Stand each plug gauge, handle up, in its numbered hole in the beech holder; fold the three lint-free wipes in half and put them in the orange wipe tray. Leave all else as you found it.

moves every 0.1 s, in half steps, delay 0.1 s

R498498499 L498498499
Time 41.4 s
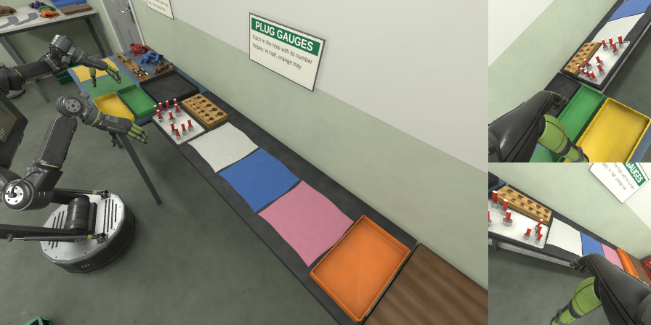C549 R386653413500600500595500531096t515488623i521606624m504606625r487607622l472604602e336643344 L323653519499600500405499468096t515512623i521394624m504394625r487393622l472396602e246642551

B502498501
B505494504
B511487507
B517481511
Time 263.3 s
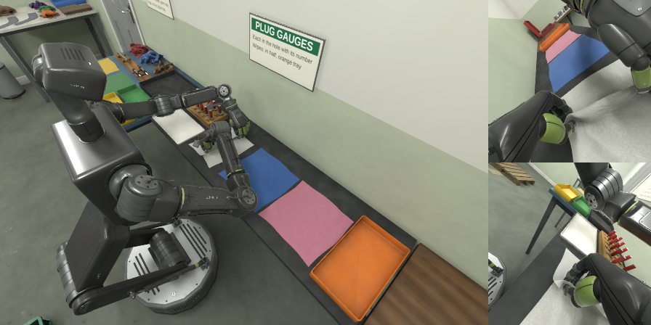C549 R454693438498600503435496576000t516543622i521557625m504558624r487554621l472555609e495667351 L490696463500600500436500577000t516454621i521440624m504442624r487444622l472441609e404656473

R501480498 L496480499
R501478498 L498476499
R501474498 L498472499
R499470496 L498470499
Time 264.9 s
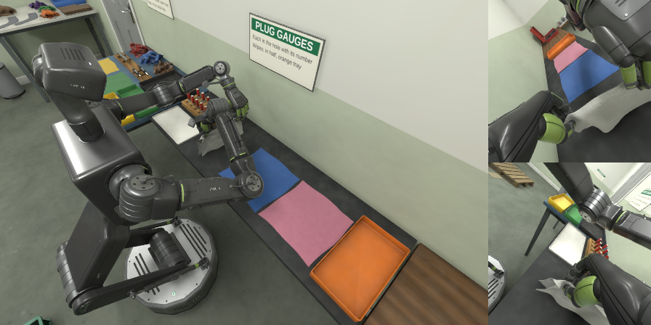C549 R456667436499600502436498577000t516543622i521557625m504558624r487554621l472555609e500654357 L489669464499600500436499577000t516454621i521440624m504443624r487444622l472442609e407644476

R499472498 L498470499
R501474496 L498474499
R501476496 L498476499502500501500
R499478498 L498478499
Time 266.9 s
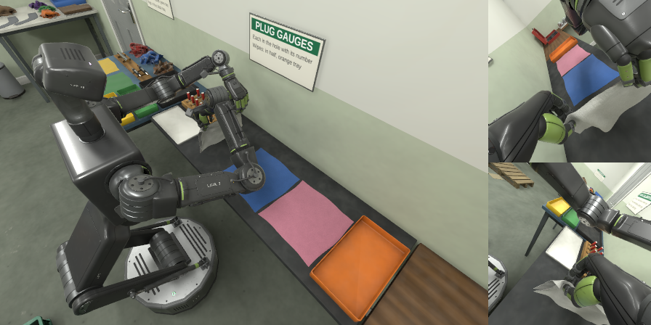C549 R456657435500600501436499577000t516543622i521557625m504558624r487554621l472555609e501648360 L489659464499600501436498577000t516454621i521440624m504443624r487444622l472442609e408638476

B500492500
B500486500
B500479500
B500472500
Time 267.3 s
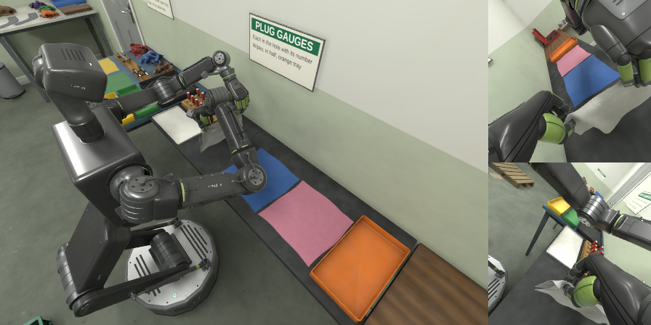C549 R458657433500600501436499577000t516543622i521557625m504558624r487554621l472555609e503648357 L490659463499600501436499577000t516454621i521440624m504443624r487444622l472442609e410638474

B500466500
B500461500
B500455501
B500451501
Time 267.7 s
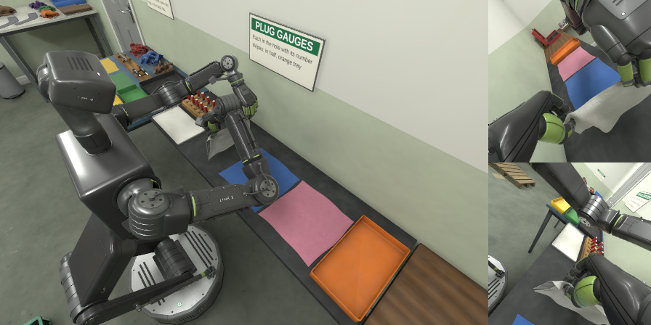C549 R467657422500600501436499577000t516543622i521557625m504558624r487554621l472555609e512648346 L500659451499600501436498577000t516454621i521440624m504443624r487444622l472442609e420638462

B500447500
B500443500
B500439501
B500436501
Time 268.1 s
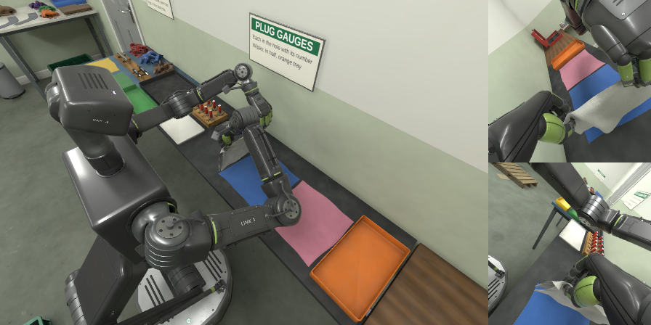C549 R482657404500600501436499577000t516543622i521557625m504558624r487554621l472555609e527648328 L514659433499600501436498577000t516454621i521440624m504443624r487444622l472442609e434638444

B500434500
B500432500
B501431501
B501431501
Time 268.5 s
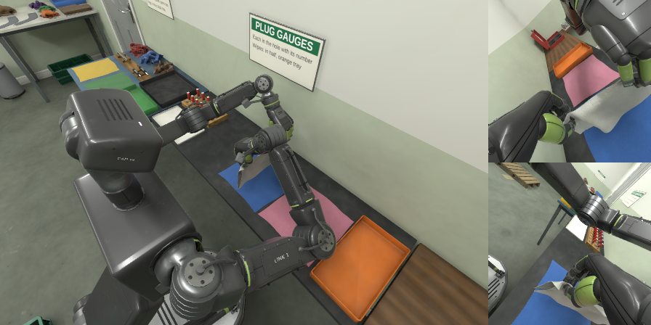C549 R500657381500600501436499577000t516543622i521557625m504558624r487554621l472555609e546648306 L533659410499600501436498577000t516454621i521440624m504443624r487444622l472442609e453638422

B500432501
B500432501
B500434500
B500436500
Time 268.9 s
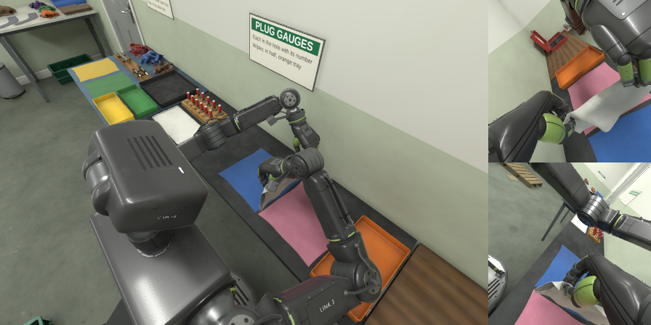C549 R520657358500600501435499576000t516543622i521557625m504558624r487554621l472555609e565648283 L552659387498600501436498577000t516454621i521440624m504443624r487444622l472442609e472638398

B500439501
B500442501
B500446500
B500450500
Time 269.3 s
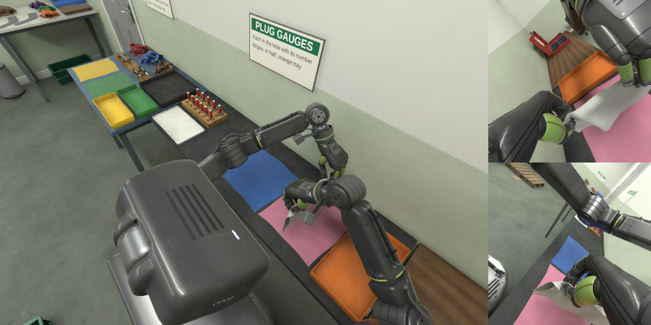C549 R538657336500600501435499576000t516543622i521557625m504558624r487554621l472555609e583648262 L570659366498600501436498576000t516454621i521440624m504443624r487444622l472442609e489638377

B500455501
B500460501
B500466500
B500472500
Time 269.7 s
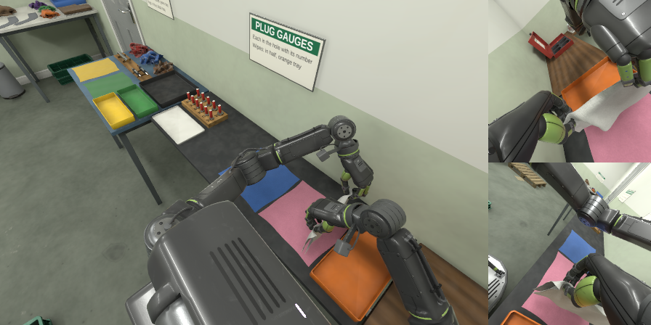C549 R551657321500600501435499576000t516543622i521557625m504558624r487554621l472555609e596648246 L583659350498600501435498576000t516454621i521440624m504443624r487444622l472442609e502638361

B500478500
B500484500
B500491500
hold
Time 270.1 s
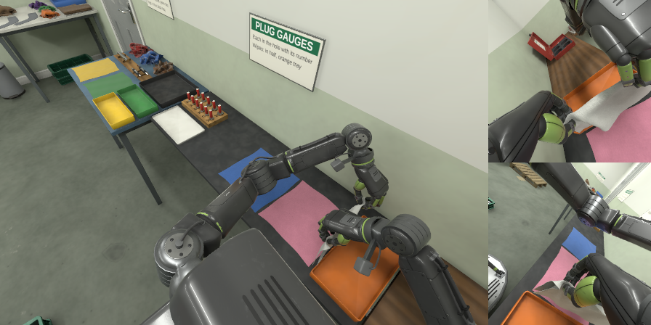C549 R557657313500600501435499576000t516543622i521557625m504558624r487554621l472555609e602648238 L589659342498600501435498576000t516454621i521440624m504443624r487444622l472442609e509638354

hold
hold
hold
hold
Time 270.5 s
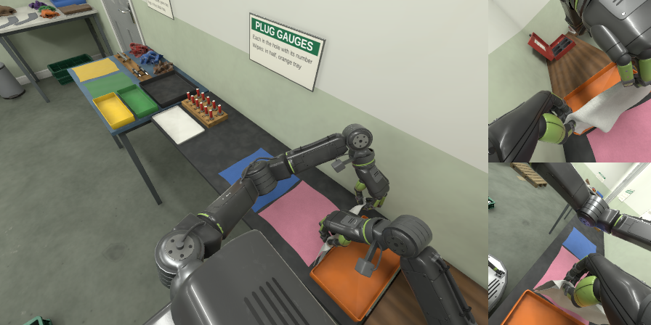C549 R557657313500600501435499576000t516543622i521557625m504558624r487554621l472555609e603648238 L589659342499600501435498576000t516454621i521440624m504443624r487444622l472442609e509638353

hold
hold
hold
hold
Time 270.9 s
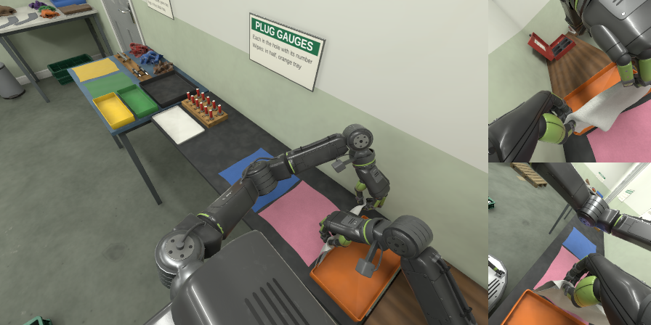C549 R558657312500600501435499576000t516543622i521557625m504558624r487554621l472555609e603648238 L590659342498600501435498576000t516454621i521440624m504443624r487444622l472442609e509638353

hold
hold
hold
hold
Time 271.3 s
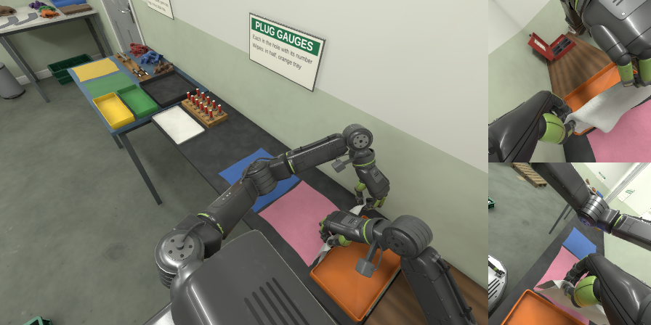C549 R558657313500600501435499576000t516543622i521557625m504558624r487554621l472555609e603648238 L590659342499600501435498576000t516454621i521440624m504443624r487444622l472442609e509638353

hold
hold
hold
hold
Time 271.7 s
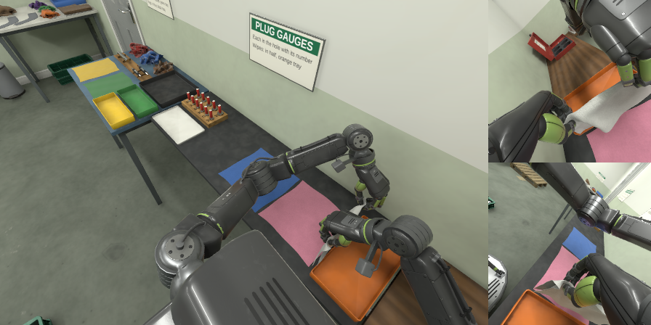C549 R558657313500600501435499576000t516543622i521557625m504558624r487554621l472555609e603648237 L590659342499600501435498576000t516454621i521440624m504443624r487444622l472442609e509638353

hold
hold
hold
hold
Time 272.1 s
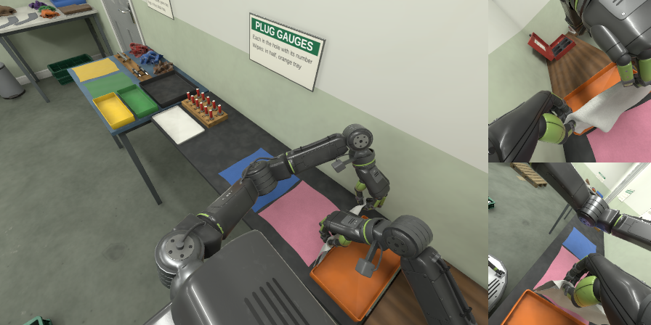C549 R558657313500600501435499576000t516543622i521557625m504558624r487554621l472555609e603648237 L590659342499600501435498576000t516454621i521440624m504443624r487444622l472442609e509638353

hold
hold
R501500496 L501500496
R503502495 L503500495
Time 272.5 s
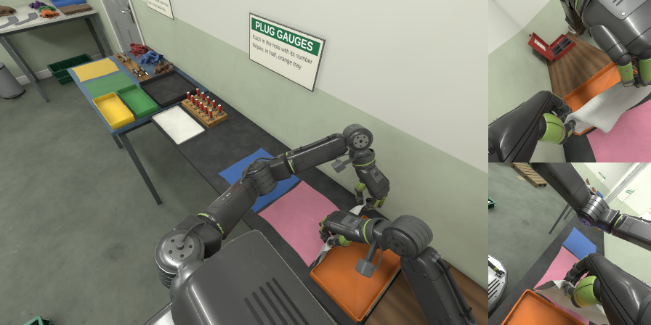C549 R557657313500600501435499576000t516543622i521557625m504558624r487554621l472555609e603648238 L590659342499600501435498576000t516454621i521440624m504443624r487444622l472442609e509638353

R504502493 L504502493
R506502491 L506502491
R506504491 L507504489
R509506490 L509506488
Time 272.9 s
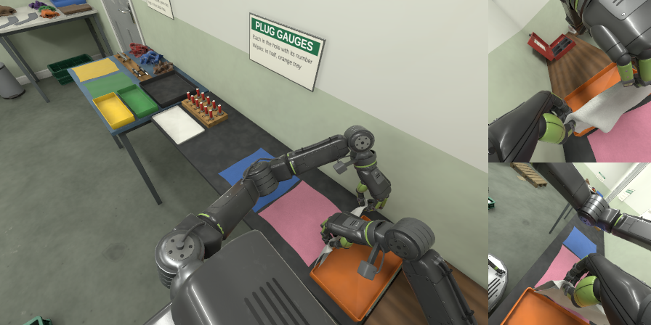C549 R559658311500600501435499576000t516543622i521557625m504558624r487554621l472555609e603648236 L591660341498600501435498576000t516454621i521440624m504443624r487444622l472442609e510639352

R511508488 L511508488
R511510488 L511508488
R511512488 L512510487
R511516488 L512514487
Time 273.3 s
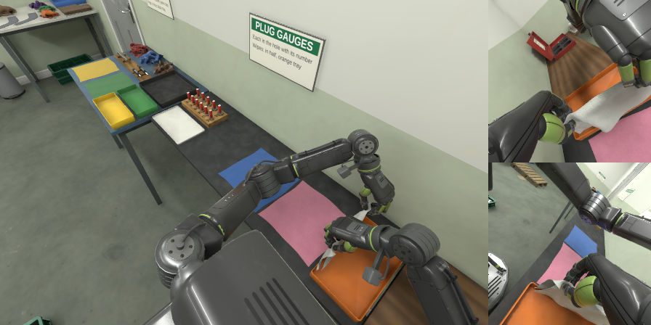C549 R561660309500600501435499576000t516543622i521557625m504558624r487554621l472555609e604650233 L593662339498600501435498576000t516454621i521440624m504443624r487444622l472442609e512639351

R509518488 L512516487
R507520489 L509518488
R506520491 L507520489
R504520493 L504522493
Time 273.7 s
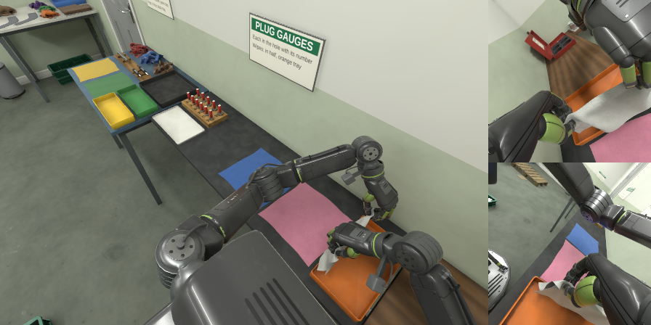C549 R564664307500600501435499576000t516543622i521557625m504558624r487554621l472555609e605653229 L596665336498600501435498576000t516454621i521440624m504443624r487444622l472442609e514641349

R504522493 L504522493
R504522491 L504522493
R507520489 L504520491
R507518487 L507518487
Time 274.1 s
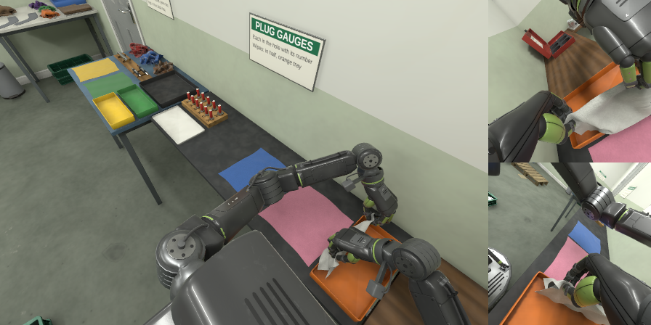C549 R565669306500600501435499576000t516543622i521557625m504558624r487554621l472555609e604656225 L598671335499600501436498576000t516454621i521440624m504443624r487444622l472442609e515644348

R510516486 L510516484
R511512482 L511514482
R511510482 L511510482
R513510483500502500500 L511510482
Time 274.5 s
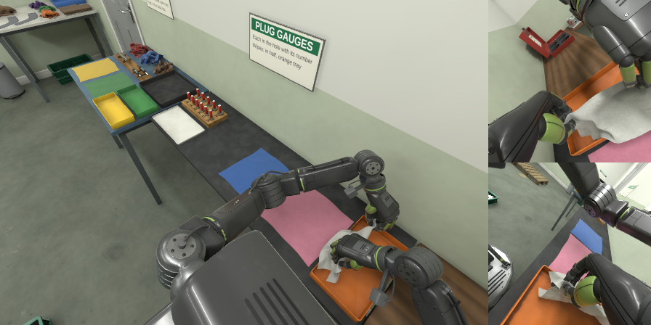C549 R568673303500600501435499576000t516543622i521557625m504558624r487554621l472555609e605658221 L600675332499600501436498576000t516454621i521440624m504443624r487444622l472442609e516645346

R513512483 L513510483
R513512483 L513512483
R510512484 L511512482
R510514484 L511514482
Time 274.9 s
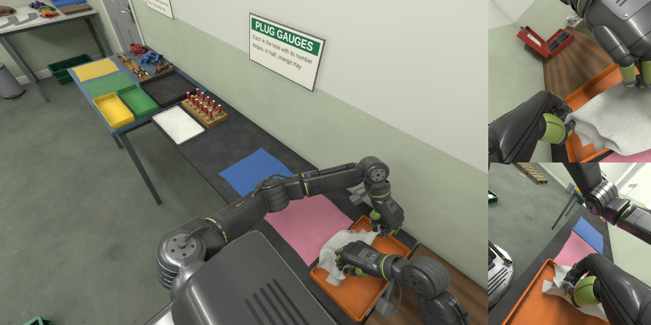C549 R571676299500600502436499577000t516543622i521557625m504558624r487554621l472555609e605659215 L603678328498600501435498576000t516454621i521440624m504443624r487444622l472442609e519646343

R510514484 L510514484
R510514484 L510514484498502499500
R510514484 L510514484
R510516486 L510514486
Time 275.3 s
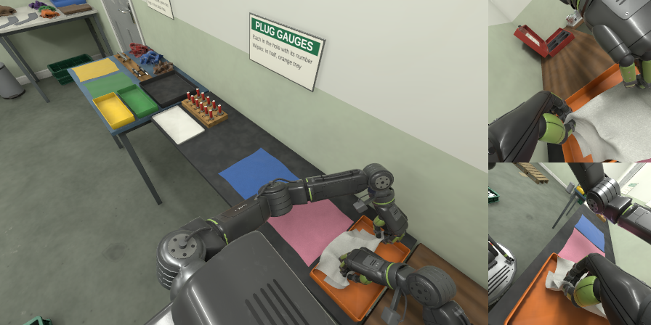C549 R574680296500600502436499577000t516543622i521557625m504558624r487554621l472555609e605660210 L606682324498600501436498577000t516454621i521440624m504443624r487444622l472442609e521647340

R510516486 L510514486
R508516486 L509516488
R507516487 L507516487
R507516489 L505516487
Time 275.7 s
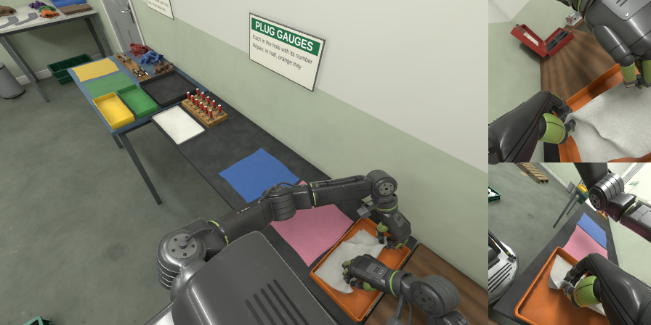C549 R576684292500600501436499577000t516543622i521557625m504558624r487554621l472555609e604662206 L609685321498600500436499577000t516454621i521440624m504443624r487444622l472442609e523648337

R507516489 L507516489
R506514491 L506514491
R504512493 L504514491
R504512493 L502512492
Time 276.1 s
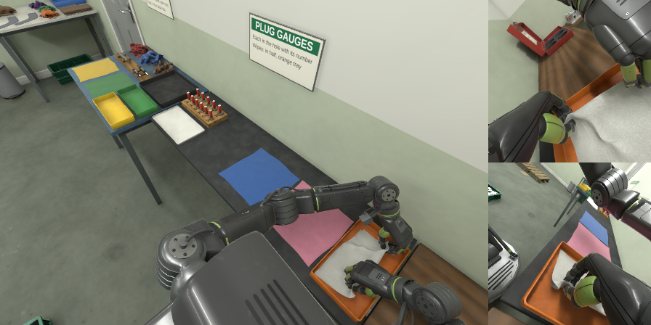C549 R578688290500600502436499577000t516543622i521557625m504558624r487554621l472555609e604663202 L611689319498600501436499577000t516454621i521440624m504443624r487444622l472442609e525649334

R503510495 L502510494
R501508496 L501508496e502494499
R499506496 L501506496e502492501
R499504498 Le502494501
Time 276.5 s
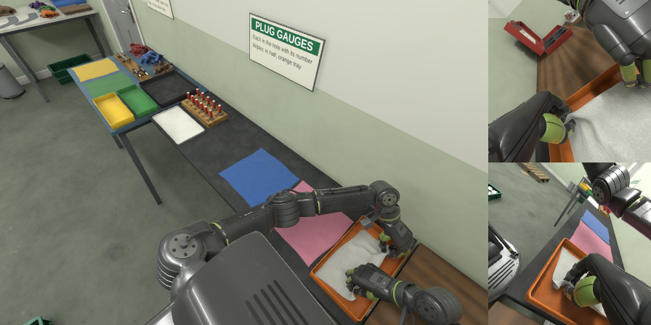C549 R580690289500600502436499577000t516543622i521557625m504558624r487554621l472555609e603664200 L612692317498600500436499577000t516454621i521440624m504443624r487444622l472442609e525649333

R499502498 L499500498
hold
hold
R498498501502500501500
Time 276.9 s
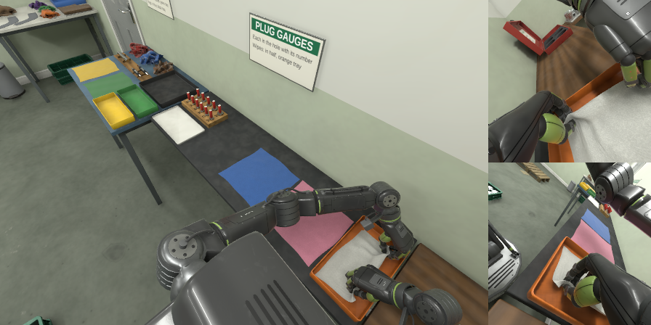C549 R580691288500600501436499577000t516543622i521557625m504558624r487554621l472555609e603664199 L612693317499600501436499577000t516454621i521440624m504443624r487444622l472442609e526649333

hold
hold
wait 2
L496498501
R495498503 L493498502
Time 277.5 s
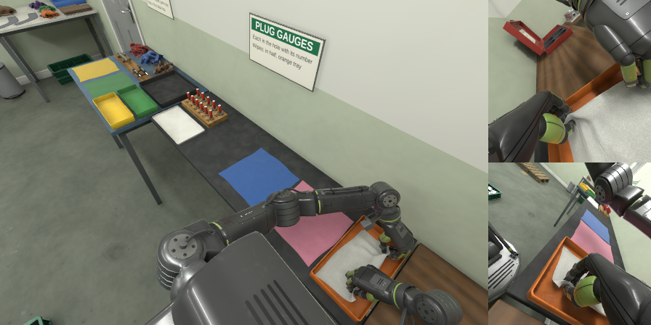C549 R580691288500600502436498577000t516543622i521557625m504558624r487554621l472555609e603664199 L612693317499600501436499577000t516454621i521440624m504443624r487444622l472442609e526649333

hold
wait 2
Rt501508497i500493498m500498500l500501500 Lt500496499r500499500l500499500
Rt500499500i500499499m500502501r500505501l500506500 Lt500504501i500501500m500497501r500495500l500495500
Rt500488502i500507500m500507501r500511500l500508500 Lt499515503i500495501m500492501r500491500l500492500
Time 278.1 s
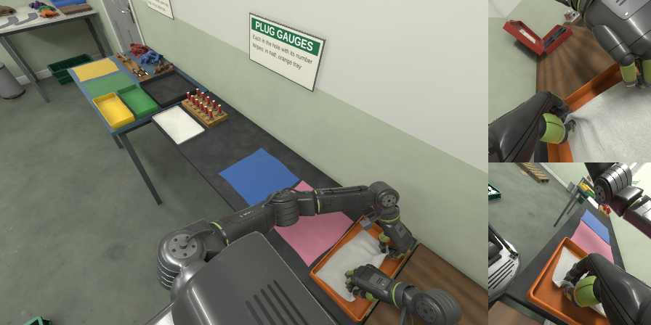C549 R579691289500600502436498577000t516543622i521557625m504558624r487554621l472556609e603664199 L612693317498600501436499577000t516454621i521440624m504443624r487444622l472442609e525649334

Rt499483502i500511500m500509501r500511500l499511500 Lt499520503i500492501m500490501r500491500l500492500
Rr500509500l500510500 Lr500492500l500492500
Rr500505500
hold
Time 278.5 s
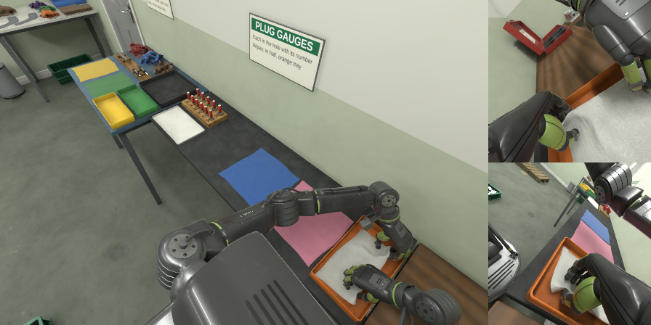C549 R579691289500600502436498577024t515528624i521567625m504567625r487566622l472568610e603664199 L612693317499600501436499577024t515472624i521433625m504433625r487433622l472432609e525649334

hold
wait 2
R501496496 L501496498
R503492495 L502492494
R503490495 L502488492e504486499
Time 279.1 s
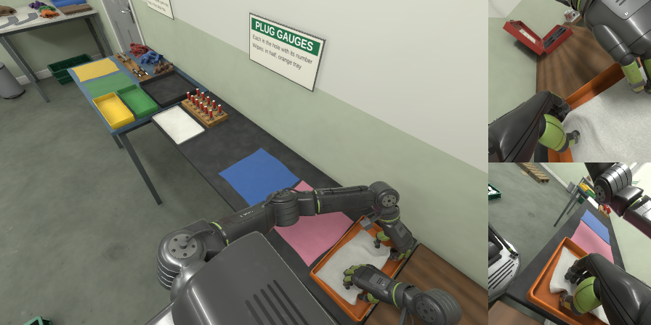C549 R580691288500600502436498577026t515526624i521568625m504567625r487568622l472570609e603664199 L612693317498600501436499577026t515474624i521433625m504432625r487432622l472430609e526649333

R502488494 L502488494e506482502
R502484494 L503484497e507484498
R502482494 L502482494e506484500
R504480493 L502480492e506482500
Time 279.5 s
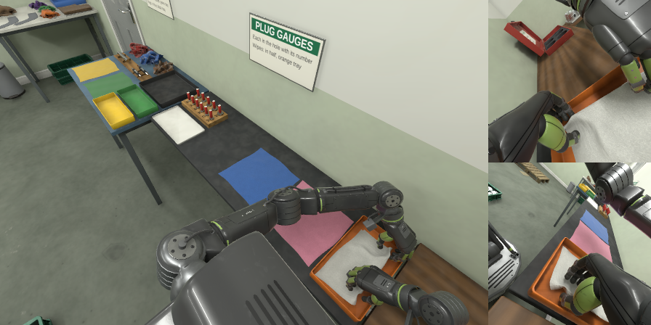C549 R581689287500600502436498577026t515526624i521568625m504567625r487568622l472570609e603663198 L613691316498600501436499577027t515474624i521432625m504432625r487432622l472430609e526646333

R504480491 L504478493e507482496
R504476493 L504476491e507478496
R502474494t500494500i500506500m500507500r500507500l500506500 L502472492t500506500i500494500m500494500r500494500l500493500
R501472496t500482500i500518500m500516500r500513501l500518500 L499470496t500518500i500482500m500483500r500487500l500482500
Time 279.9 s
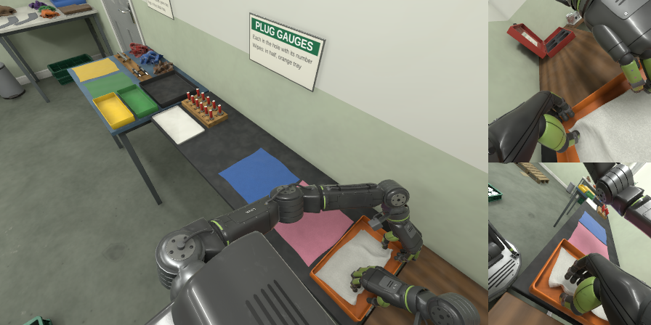C549 R582685285500600502436498577026t515526624i521568625m504567625r487568622l472570609e604661197 L615686314499600501436499577027t515474624i521432625m504432625r487432622l472430609e528642333

R498470499t500476500i500524500m500522500r500520501l499521499 L498468499t500524500i500476500m500480501r500480501l500480499e501474504
R494468507m500518500l501515498 L493470504m500482500l501486499e497472512
R489472512r500513499 L487472511r500487499l501494499e492484514
R481482518l501503499 L480482520l501498499
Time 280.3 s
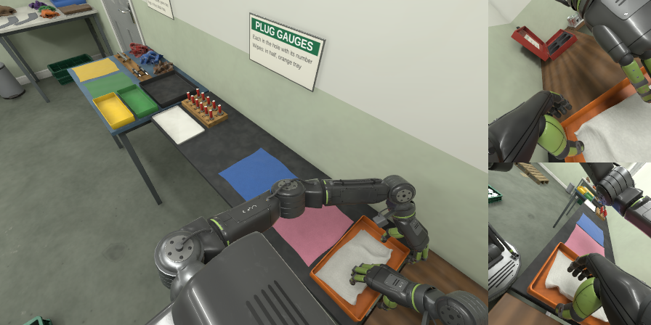C549 R582679285500600502436498577069t515505624i521590625m504588626r487586623l472591609e606658198 L615680314499600501436498577069t515495624i521410626m504413626r487413623l472410609e528637335

R473492524r500504499 L476490527l500497499
R467494533499500502500 L471496534r500499500
R463496540 L467496539
R459496545 L463496546
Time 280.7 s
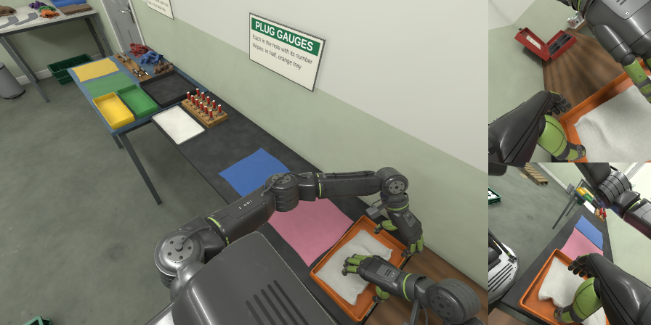C549 R577676290499600502436498577076t515501624i521592625m504592626r487593622l472594608e606658205 L610678319499600501436499577076t515499624i521408625m504408625r487407621l473407608e523637340

R455494546 L458496549
R452494548502500501500 L458496549
R454494548 L459494547
R457494545 L461496546
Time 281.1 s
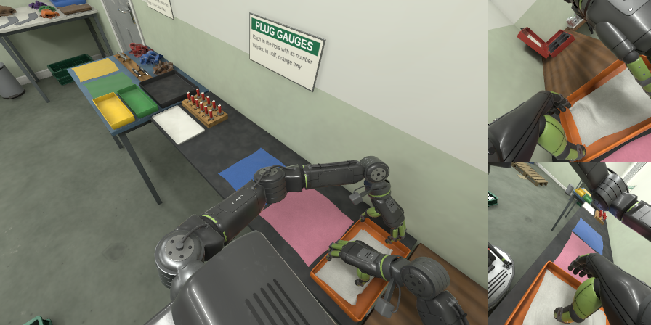C549 R568676301498600502436497577076t515501624i521592625m504592626r487593622l472594608e605659218 L602678330499600501436499577076t515499624i521408625m504408625r487407622l472406607e516639348

R458496541502502501500 L464496544
R463496538 L467496539
R467496533502500501500 L471496534500500500500
R473496526 L476496527
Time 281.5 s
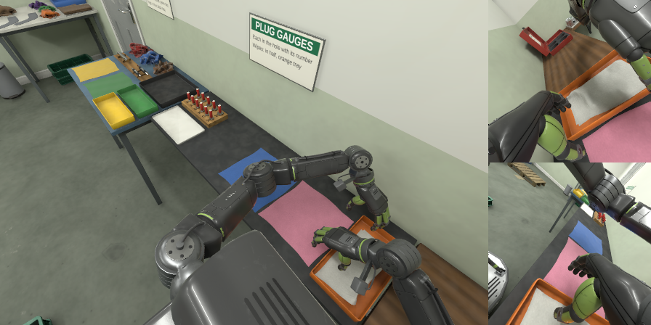C549 R559675311498600503437497577076t515501624i521592625m504592626r487593622l472594608e602659229 L595677340499600500436499577076t515499624i521408625m504408625r487407622l472406607e509639353

R481496518 L480496520
R487496511 L487496511
R492498508 L492498506
R495498503 L497498503
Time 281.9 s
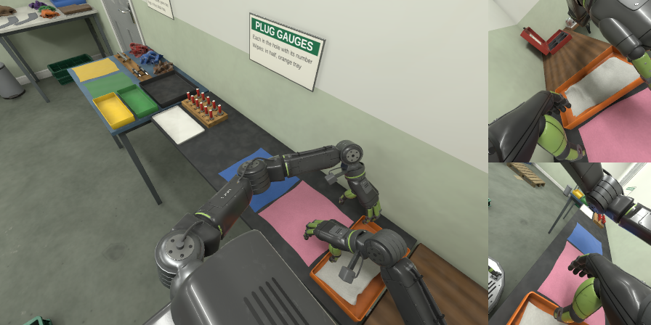C549 R555674315498600503436496577076t515501624i521592625m504592626r487593622l472594608e600659234 L590677345499600500436499577076t515499624i521408625m504408625r487407622l472406607e505640356

hold
hold
hold
hold
hold
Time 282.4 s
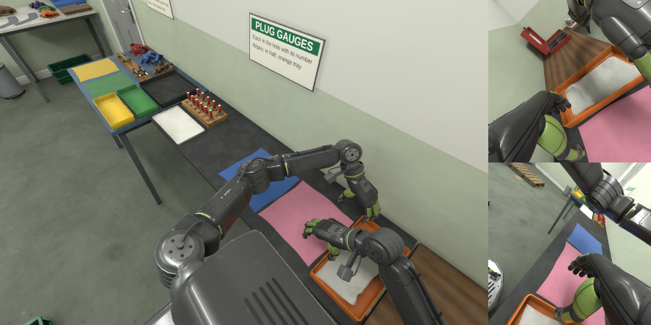C549 R554674316498600503436496577076t515501624i521592625m504592626r487593622l472594608e599659235 L590677346499600500436499577076t515499624i521408625m504408625r487407622l472406607e505640356

hold
R501498496 L499498496
hold
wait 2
R492500506 L495498505
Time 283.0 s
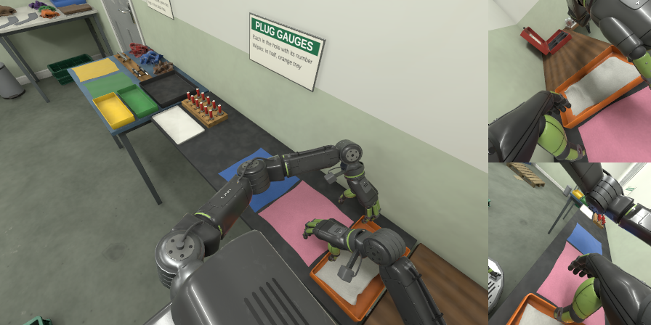C549 R554674316498600503436496577076t515501624i521592625m504592626r487593622l472594608e599659235 L590677345499600500436499577076t515499624i521408625m504408625r487407622l472406607e505640356

R486500515 L486498513
R477500525 L477500525
R470500536 L471502532
R464502542 L466504537
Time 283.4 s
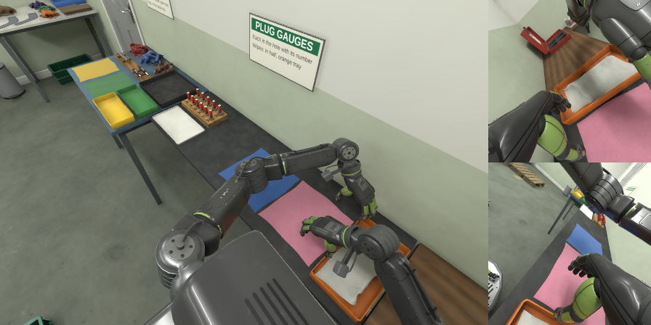C549 R552675319498600503436496577076t515501624i521592625m504592626r487593622l472594608e598659238 L588677349499600500436499577076t515499624i521408625m504408625r487407622l472406607e503640357

R464504544 L463504538501500498500
R464506544 L463506540
R464510544502500501500 L465510538
R467520539 L471522534
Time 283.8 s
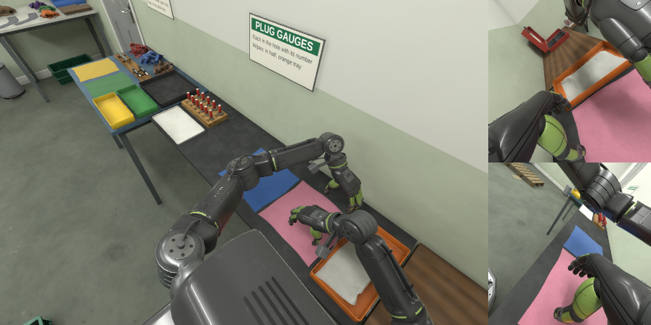C549 R544676329498600503436496577076t515501624i521592625m504592626r487593622l472594608e592658248 L580679358500600500436500577076t515499624i521408625m504408625r487407622l472406607e496642360

R474532530 L475532526
R480542520 L483540518e487508503
R489544510 L491540510e494512498
R496534501 L496532501e501516496
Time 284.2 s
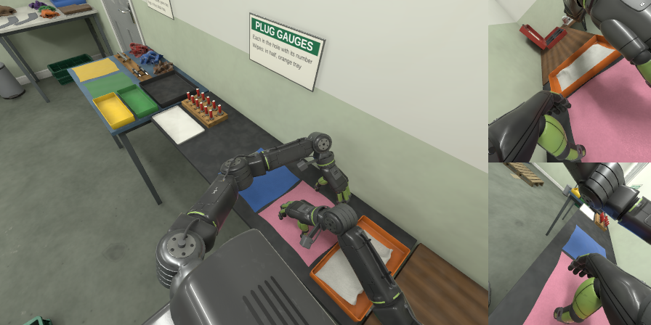C549 R538683337498600503436496577076t515501624i521592625m504592626r487593622l472594608e586661253 L574686364500600500436500577076t515499624i521408625m504408625r487407622l472406607e492644361

R499522498 L499522498e501510496
R501510498
hold
hold
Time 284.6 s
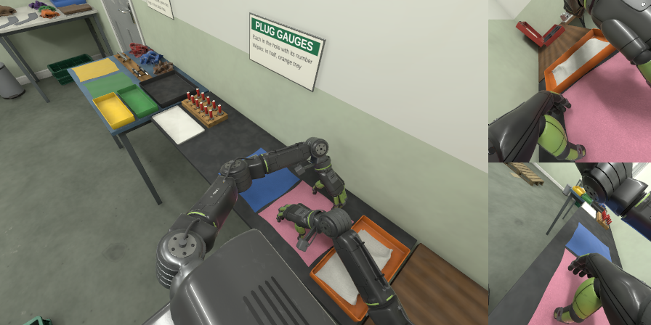C549 R537689338498600504436496577076t515501624i521592625m504592626r487593622l472594608e585663253 L574691365499600500436499577076t515499624i521408625m504408625r487407622l472406607e491646361

hold
R499500496500498500500 L499502498
R499504496 L497506495501500502500
R499508496 L497508497
R497508495 L497508497
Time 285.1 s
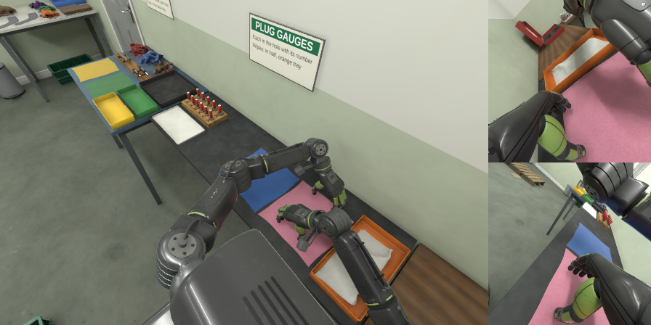C549 R537690337498600503436496576076t515501624i521592625m504592626r487593622l472594608e585664252 L574692365499600501436499577076t515499624i521408625m504408625r487407622l472406607e491646361

R499508496 L497508497
R499506498 L499506498
R501504498 L501504498
R501502498
